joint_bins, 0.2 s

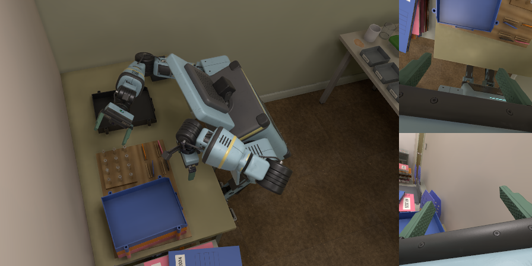R joints 120 33 -70 101 72 -17 -13, 603 29 426, 47 88 7, 73 -43 53, 110. L joints 22 144 45 103 149 -97 44, 365 233 431, 0 0 -100, 0 -100 0, 110. Torso joints 352. Base. Camera 616 826 1611, -24 -50 -83, -94 32 8

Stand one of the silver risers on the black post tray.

136 123 119 122 152 89 161 255 128 128 128 128 128 128 128 255 127 128 128 128
